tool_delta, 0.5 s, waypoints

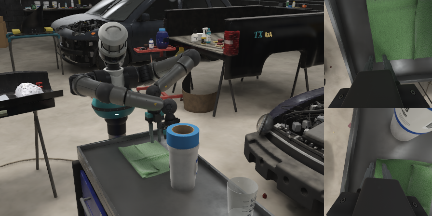R 66 700 1225, 19 93 -32, -86 0 -51, 24. L -37 702 1426, 3 100 -7, -90 0 -43, 27. Camera 1828, 0 36 93, 100 1 0

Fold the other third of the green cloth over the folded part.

R500510501500500500490 L500509501500500501486
